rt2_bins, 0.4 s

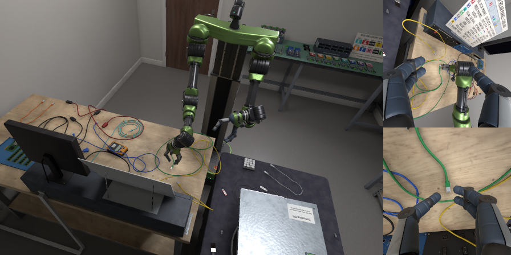R 708 -119 933, 7 0 -100, -5 100 0, 24, tips 0 -21 145, 12 20 146, -12 20 146. L 645 136 1235, 62 -47 -63, 11 -75 66, 84, tips 0 51 145, 12 -50 147, -12 -50 147. Base. Camera 1511 200 2107, -68 -19 -70, -34 94 8

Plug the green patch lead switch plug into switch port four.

0 126 128 100 127 128 137 206 128 128 128 128 128 128 128 128 128 128 128 128 128 128 128 85 128 128 128 128 128 128 128 128 128 128 128 128
